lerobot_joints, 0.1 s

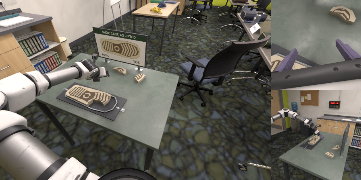R joints -59 109 108 98 107 36 -57, 904 112 91, 68 -4 -73, 2 -100 7, 103. Torso joints 622. Base. Head -9 44. Camera 251 -13 578, 71 -11 -69, -16 -99 0
{"j1.pos": -58.8, "j2.pos": 108.7, "j3.pos": 108.4, "j4.pos": 97.7, "j5.pos": 107.1, "j6.pos": 36.4, "j7.pos": -57.4, "grip.pos": 94, "t1.pos": 622.2, "forward.pos": 0.0, "left.pos": 0.0, "turn_left.pos": 0.0, "pan.pos": -9.0, "tilt.pos": 44.0}

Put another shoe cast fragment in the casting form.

{"j1.pos": -49.8, "j2.pos": 109.5, "j3.pos": 108.4, "j4.pos": 97.1, "j5.pos": 112.1, "j6.pos": 47.6, "j7.pos": -73.5, "grip.pos": 94, "t1.pos": 622.0, "forward.pos": 0.0, "left.pos": 0.1, "turn_left.pos": 0.0, "pan.pos": -9.1, "tilt.pos": 44.0}
